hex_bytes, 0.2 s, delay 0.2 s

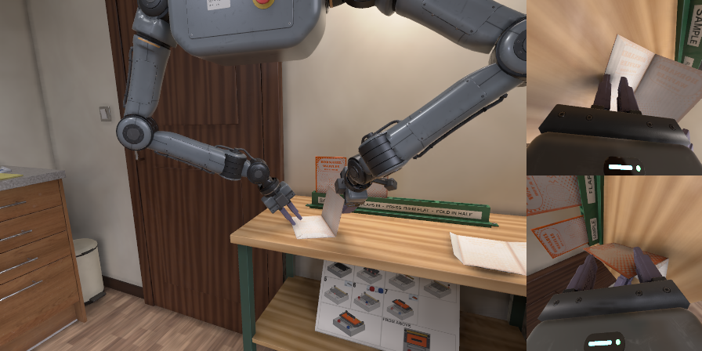R 234 257 851, -2 61 79, 1 80 -61, 66. L 93 343 926, 56 81 14, 79 -58 19, 16. Base. Camera 1164, -1 21 98, 100 3 0

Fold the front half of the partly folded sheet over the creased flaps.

71687B8598008008004B7800800800800800800CFE800800800
